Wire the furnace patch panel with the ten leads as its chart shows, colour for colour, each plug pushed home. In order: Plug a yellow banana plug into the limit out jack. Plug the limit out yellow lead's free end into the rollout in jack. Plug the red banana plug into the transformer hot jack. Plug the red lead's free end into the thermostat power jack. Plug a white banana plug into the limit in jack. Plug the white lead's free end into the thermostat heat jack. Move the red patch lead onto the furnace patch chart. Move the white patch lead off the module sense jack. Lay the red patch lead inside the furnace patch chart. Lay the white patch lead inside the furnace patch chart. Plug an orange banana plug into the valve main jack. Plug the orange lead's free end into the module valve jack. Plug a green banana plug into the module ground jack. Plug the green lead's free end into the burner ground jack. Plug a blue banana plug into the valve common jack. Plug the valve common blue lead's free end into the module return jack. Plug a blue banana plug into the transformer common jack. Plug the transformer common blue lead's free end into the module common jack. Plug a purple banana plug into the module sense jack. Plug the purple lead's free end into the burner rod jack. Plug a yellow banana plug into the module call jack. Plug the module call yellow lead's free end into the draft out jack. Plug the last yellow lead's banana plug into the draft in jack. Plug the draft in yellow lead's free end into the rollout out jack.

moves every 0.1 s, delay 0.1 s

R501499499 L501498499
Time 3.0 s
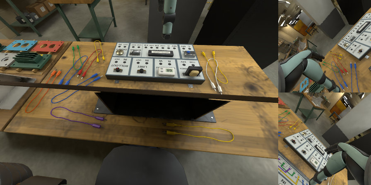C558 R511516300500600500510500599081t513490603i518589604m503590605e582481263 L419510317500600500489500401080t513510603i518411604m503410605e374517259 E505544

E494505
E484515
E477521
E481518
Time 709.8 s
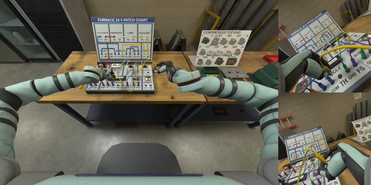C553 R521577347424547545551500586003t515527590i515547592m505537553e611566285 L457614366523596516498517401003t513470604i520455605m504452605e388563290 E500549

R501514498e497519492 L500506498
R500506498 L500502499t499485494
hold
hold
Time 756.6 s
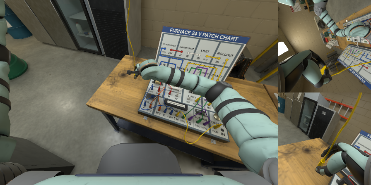C553 R495598361465592518508484598029t513519604i520560605m505560605e579572303 L486498349553547571420500560002t515472590i515452592m505462552e406527303 E500549

Ri500496500m500495500
Rt500504500i500496500m500495500
Rt500503500i500496500m500495500
Rt500503500i500496500m500495500
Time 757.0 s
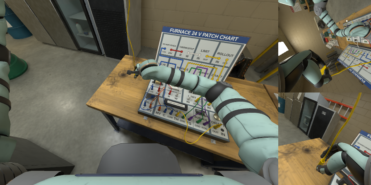C553 R495598361465592518508484598020t513522604i520556605m505554605e579572303 L486498349553547571420500560002t515472590i515452592m505462552e406527303 E500549

Rt500503500i500496500m500495500
Rt500504500i500496500m500495500
Ri500496500m500495500
Rt499504500i500495500m500494500
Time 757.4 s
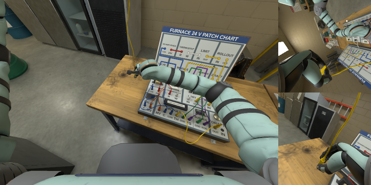C553 R496598361465592518508484598012t513526604i520551605m505549606e579572303 L486498349553547571420500560002t515472590i515452592m505462552e406527303 E500549

Rt499499500i500495500m500499499
Ri500495500
Rt500505498i500499499m500496498
Rt501512497i499498499m500494498
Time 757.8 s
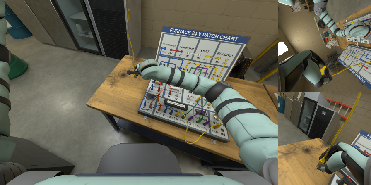C553 R496598361465592518508484598009t513525605i520547606m505547605e579572303 L486498349553547571420500560002t515472590i515452592m505462552e406527303 E500549

Rt502515496i499497498m499493498
Rm499493497
Ri499495498
Ri499494498
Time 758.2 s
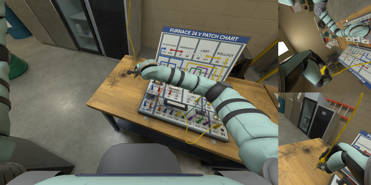C553 R496598361465592518508484598006t513528604i520548605m505545606e579572303 L486498349553547571420500560002t515472590i515452592m505462552e406527303 E500549

hold
Rt500512496m499493496
hold
Rt500513496
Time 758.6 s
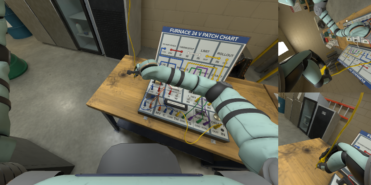C553 R496598361465592518508484598006t514528604i520548605m505545605e579572303 L486498349553547571420500560002t515472590i515452592m505462552e406527303 E500549

Ri498493498m500493497
hold
Rt500513496i498493497 B499498497
Rt500514495m500493496 B495489489
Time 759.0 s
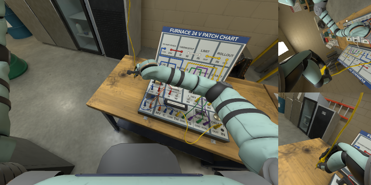C553 R496598361465592518508484598005t514528604i520548606m505544605e579572303 L486498349553547571420500560002t515472590i515452592m505462552e406527303 E500549

Ri499493497 B488477476
Rt500515495 B482466464
Rm499492496 B477458454
R506497496t499515495 B474451447
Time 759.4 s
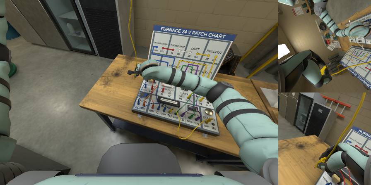C553 R497599360466592518508484598005t514528604i520547605m506544605e583572301 L487498349553547571420500560002t515472590i515452592m505463552e410526302 E500549

B472448444
B472449445
B474453448
B478459455
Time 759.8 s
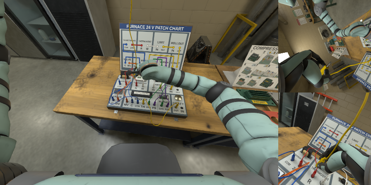C553 R495598360465592518508484598005t514528604i520547605m506544605e577572303 L486498349552547571420499560002t515472590i515452592m505463552e405527303 E500549

B483468466
Lt501494498i502507496 B489479478
B495491490
hold
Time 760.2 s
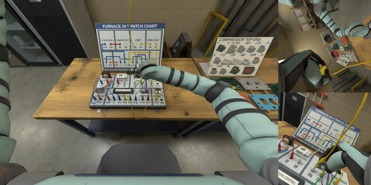C553 R494598361464592518508484598005t514528604i520547605m506544605e575572304 L486497350552547571420499560002t515473590i516452592m505462552e403527304 E500549

hold
hold
hold
hold
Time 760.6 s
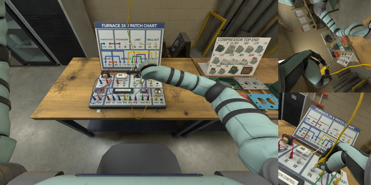C553 R496599361466592518508484598005t514528604i520547605m506544605e580572303 L486498350553547571420500560003t515473591i517453591m505462552e408527303 E500549

hold
hold
hold
hold
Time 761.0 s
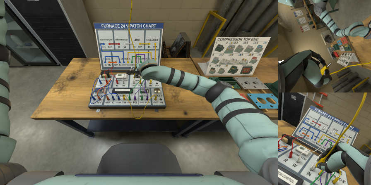C553 R495598361465592518508484598005t514528604i520547605m506544605e578572304 L486498349552547571420499560003t515473591i517453591m505463552e406527303 E500549

hold
Rm499491495 Lt501493497i499506498
R503498498 L502499497
R506498496 L501504498
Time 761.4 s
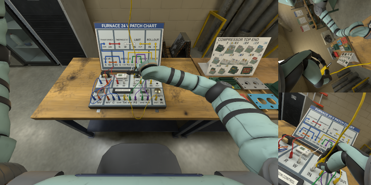C553 R495599361465592518508484598005t514528604i520547605m506544605e579572303 L486498349553547571420500560003t515473591i517453591m505463552e406527303 E500549

R511499492500500499500 L500513499
R519499488500499498500 L499524498
R527499484499499498500 L498533498
R534499481499499498500 L498541498
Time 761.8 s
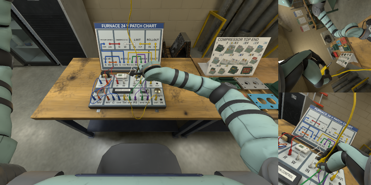C553 R501599358467592518507483598005t514528604i520547605m506544605e584572301 L486504349552547571420500559003t515473591i515453592m505463552e404532303 E500549

R538499478499499497500 L498546498500500500500
R538499477499498497500e536492482 L498547498
R538499478499498497500e536490480 L497547498
R538500478499499497500e535490477 L497548498500500500500
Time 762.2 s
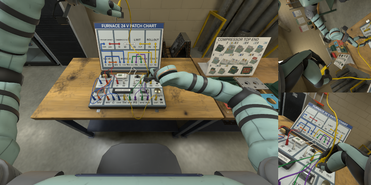C553 R516599348469594517505484599005t514528604i520547605m506544605e599571294 L484525349552546572419500559003t515473591i515453592m505463552e398547300 E500549

R538501479499499497500e534489475 L498548498
R537504479499499497500e532489473 L497547499
R534508481499499498500 L497547499
R528514484499499498500t498515495 L497547498
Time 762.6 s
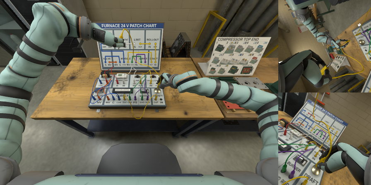C553 R533600339473595515503485599005t514528604i520547605m506544605e614566282 L483546349553546572419500559003t515473591i515453592m505463552e394562295 E500549

R521520487 L497548498
R513524492 L497548498
R507526495 L497546498
R503523497 L497541499
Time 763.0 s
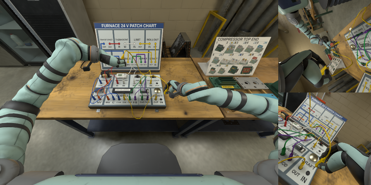C553 R542609334474596514501485599004t512529604i520547605m506543605e621567272 L482568349553546572419500559003t515473591i515453592m505463552e393577288 E500549

R500518499 L498533499
R500512499 L498522498
R500506499 L499512498
R500501499t501514495m499491495 L499505499
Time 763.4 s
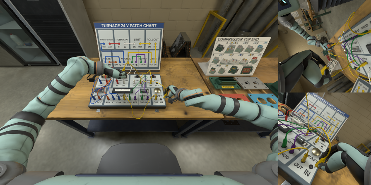C553 R543618333474596514501486599004t512529604i520547605m506543605e620572270 L481584348553546572419500559003t515473591i515453592m505463552e393586283 E500549

L499501499500499500500
R500499499 L500498499
hold
R497499499500501498500
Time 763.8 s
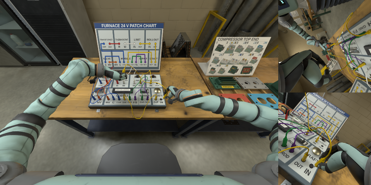C553 R543618333475596514502486599004t512529604i520547605m507543605e620573270 L481586349552546572419500559003t515473591i515453592m505463552e394587282 E500549

R488501500501502491500
R484503502501502487500
R490505504501501491500
R498506504t501511497i499495499m497493496
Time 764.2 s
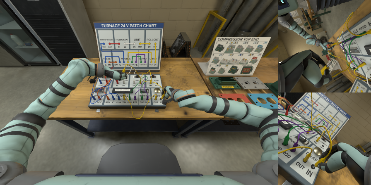C553 R539620334486598515502485599004t512529604i520547605m507543605e614577276 L481585349552546572419500559003t515473591i515453592m505463552e393587282 E500549

R502505504t501510497i499496499
R503505503
R502504502i499494498m500495497e499498501
R501503501t502510497i499491497m501499500
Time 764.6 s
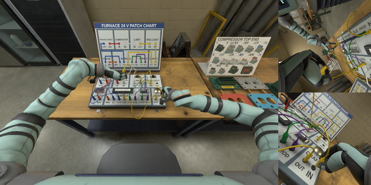C553 R540623336488598516502484599001t512530604i520549606m504539602e613578276 L481585349552546572419500559003t515473591i515453592m505463552e394587282 E500549

R500504500t502509498i499492497
R499505498i498491497m500499500
R500504498t501510497i497490496m500498499
Rt502511496i497488496
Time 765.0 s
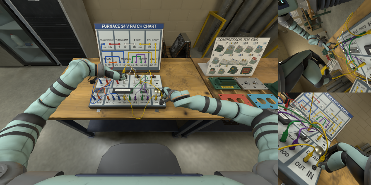C553 R540625337488598516502484599000t513531604i521549606m505538602e613579277 L481586349552546572419500559003t515473591i515453592m505463552e394587282 E500549

Rm500497499 L501499500
Rt502511496i497488495
Ri496487495
hold
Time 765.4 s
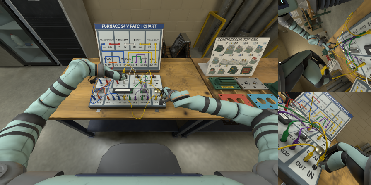C553 R540625337488598516502484599000t513532604i522549606m505537602e613579277 L481586349552546572419500559003t515473591i515453592m505463552e394587282 E500549

R501503499
R501504499
R501505499
hold
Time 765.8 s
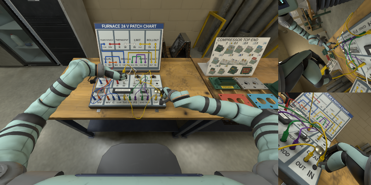C553 R540625337488598516502484599000t513531604i522549606m505537602e613579277 L481586349552546572419500559003t515473591i515453592m505463552e394587282 E500549

hold
R503499499
R505494497
R507490495499500500500
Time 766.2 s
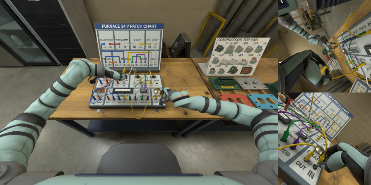C553 R540625337488598516502484599000t513531604i522549606m505537602e613579277 L481586349552546572419500559003t515473591i515453592m505463552e394587282 E500549

R508486492t502510497m499499500
R507487492t502508498i497489496m499500500
R506492493t503508498
R503496496t502506499i497492498m500502501
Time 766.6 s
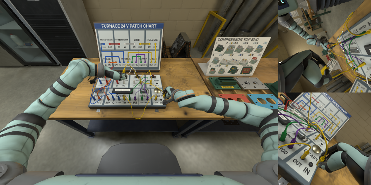C553 R543620334488598515502485599000t512530604i521548606m505537603e616575274 L481586349552546572419500559003t515473591i515453592m505463552e394587282 E500549

hold
Rt503507498
Ri498492497 Lt501492496i501505497
Rt503509497i498491496m500499500
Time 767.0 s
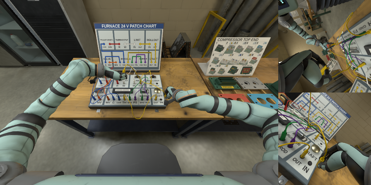C553 R544620333488598515502485599001t512529605i520548606m505538603e617574274 L481586349552546572419500559003t515473591i515453592m505463552e394587282 E500549

Rt503510497i498490496
Rt503511496
hold
R499498499
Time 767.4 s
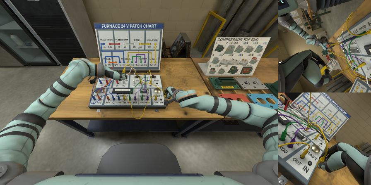C553 R544620333488598515502485599001t513529605i520548606m505537603e617574274 L481586349552546572419500559003t515473590i515453591m505463552e394587282 E500549

R495495497t503510497
R489491495
R482487493
R478485492
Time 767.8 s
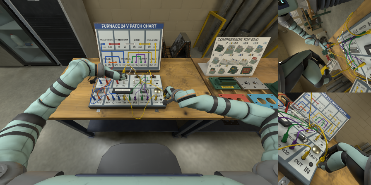C553 R541618332488598515502485599000t513529604i520548606m505537603e616575275 L481586349552546572419500559003t515473590i515453591m505463552e394587282 E500549

R480487492e486503515
R486491494
R493494496
hold
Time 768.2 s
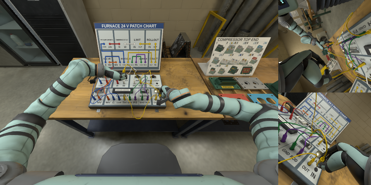C553 R533613330488598515502485599000t513529604i520548606m505537603e611577281 L481586349552546572419500559003t515473590i515453591m505463552e394587282 E500549

hold
hold
hold
R500499500
hold
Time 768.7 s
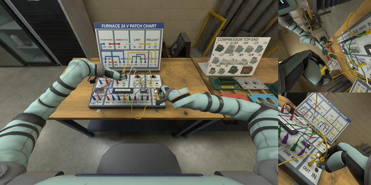C553 R532613329488598515502485599000t513529604i520548606m505537603e610577281 L481586349552546572419500559003t515473590i515453591m505463552e394587282 E500549

R501499499
hold
hold
hold
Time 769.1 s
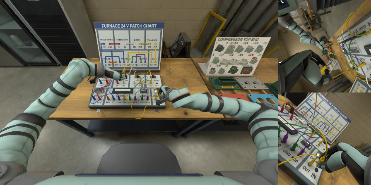C553 R533613330488598515502485599000t513529604i520548606m505537603e610577281 L481586349552546572419500559003t515473590i515453591m505463552e394587282 E500549

R507506504497500505500
R514514509494499510500
R517516511494499512500t504512496i498489495m500499499
R517515511495499512500t504514496i498488495m500498499
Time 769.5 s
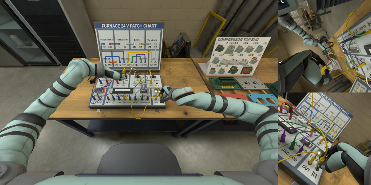C553 R536617332479597509502491600000t513529604i520548606m505537603e614576277 L481586349552546572419500559003t515473590i515453591m505463552e394587282 E500549

R511512508497499508500t504515495i498487495m500497498
R504509505
R501506504t504512496i497488495m500499499
R500505503t503507498i497491497m500502501
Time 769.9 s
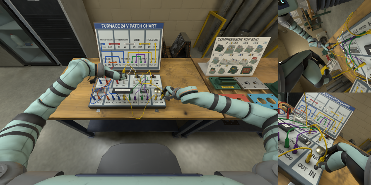C553 R540623336470595505502495600000t513530605i521547606m505536602e617575273 L481586349552546572419500559003t515473590i515453591m505463552e393587282 E500549

R500504501t502506498i497492497
R500503500m500502501
R500504499
R500505499t503509497i498491496m500501500
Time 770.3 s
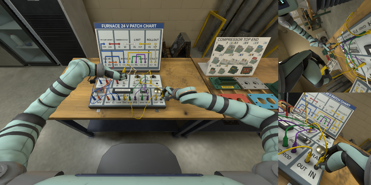C553 R540625337470595505502495600001t513529605i520548606m505537603e617576273 L481586349552546572419500559003t515473590i515453591m505463552e394587282 E500549

Rt503511497i498490496m500499500
R500501499t503512497
Rt503513496i497489496m500498499
Rt503515495i496488495
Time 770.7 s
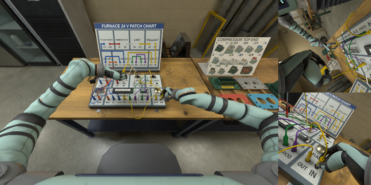C553 R540626337470595505502495600000t513530605i521548606m505537603e617577272 L481586349552546572419500559003t515473590i515453591m505463552e394587282 E500549

Ri496487495m500498499
hold
hold
hold
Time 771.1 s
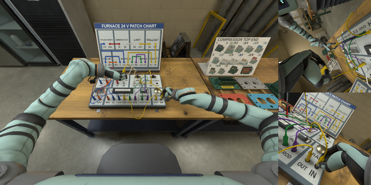C553 R540626337469595505502495600000t514530605i519548606m505536602e617577272 L481586349552546572419500559003t515473590i515453591m505463552e394587282 E500549

hold
R500503499
R500506499
R500507499
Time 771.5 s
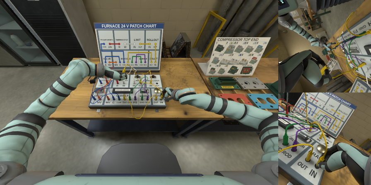C553 R540627337469595505502495600000t514530605i519548606m505535602e617578272 L481586349552546572419500559003t515473590i515453591m505463552e394587282 E500549

R500508499
R500511499
R500512499
hold
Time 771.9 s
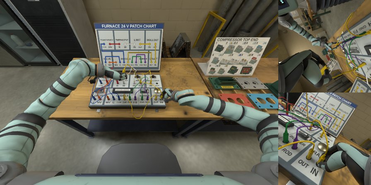C553 R540630337469595505502495600000t514530604i519548606m505535602e616579272 L481586349552546572419500559003t515473590i515453591m505463552e394587283 E500549

hold
R500504499
hold
R500502499
R500500499t501511496i499489496
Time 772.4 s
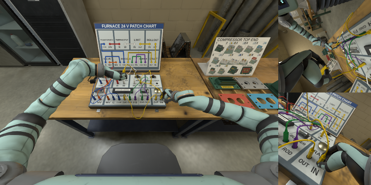C553 R540630337469595506502495600000t514530604i519549606m505535602e616580272 L481586349552546572419500559003t515473590i515453591m505463552e394587283 E500549

R499500500t500504499i500496499
Rt500499500i500501500m500501500
R500500499t500499500i499502500m500502500
Rt500498500i499502500m500503500 Li501505499
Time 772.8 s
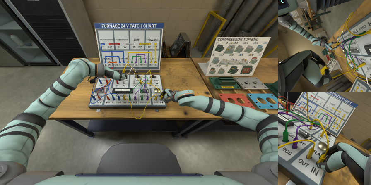C553 R540630337469595505502495600001t514529605i520550606m505535602e616580272 L481586349552546572419500559003t515473590i515453591m505463552e394587282 E500549

Rt500498500i499502500m501503500
R499498499t500495500i499505500m501508501
Rt500490499i500509499m501519502
Rt499486500i500513499m501526502
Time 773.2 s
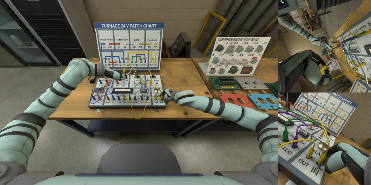C553 R540631336470595505502495600009t514525605i519553606m506540602e616580271 L481586349552546572419500559002t515472590i516452593m505463552e394587282 E500549

Rt499490500i501509499m501528502
Rt499496500m499515501
Rm499503501 Li501506496
Rm499497501
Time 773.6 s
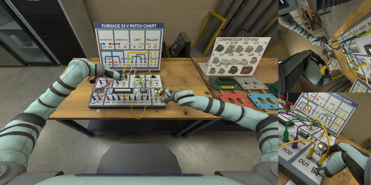C553 R540630336470595505502495600038t513515604i520564605m506568604e616580271 L481586349552546572419500559002t515472590i516452593m505463552e394587282 E500549

hold
hold
R500496499500500497500t500503500i500498500m500498500
R499492499500500494500t500505500i500495500m500495500e496494510
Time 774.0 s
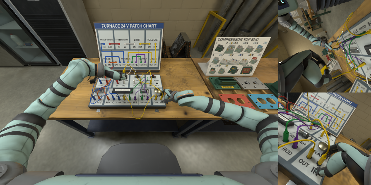C553 R540630336470595505502495600036t513515604i520564605m505564605e616580271 L481586349552546572419500559002t515472590i516452592m505463552e394587282 E500549

R497489499499501491500
R497487500498501488500t500504500i500496500m500495500
R496485500498500486500i500499500m500499500
R496485499498500487500t501515496i499493498m500493498
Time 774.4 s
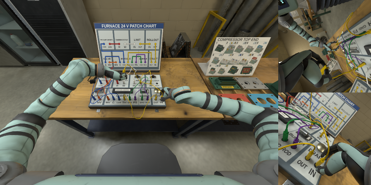C553 R540626337485599503502497600026t513520604i520559605m505559605e613577277 L481586349552546572419500559002t515472590i516452592m505463552e394587282 E500549

R498488499498500490500t500502500i500499500m500499500
R498491499498500492500t501513496i499493499m500493498
Rt500494502i500502501m500502501
hold
